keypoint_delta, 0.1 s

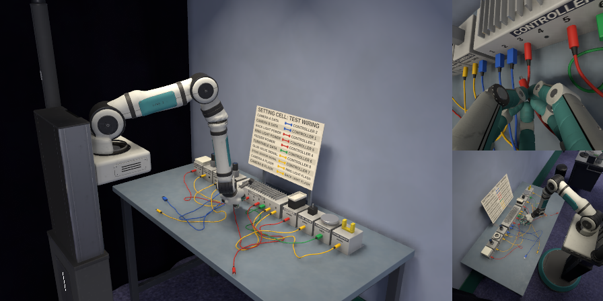R 41 870 1733, 17 64 75, -40 74 -54, 6, tips 0 -11 147, 12 -4 147, 7 9 147, -7 9 147, -12 -4 147. Base. Camera 1748, 0 34 94, 100 0 0

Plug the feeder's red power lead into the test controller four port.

R494511503535491492533482506t500501500i498501499m491497496r509495495l502501499 B500500500
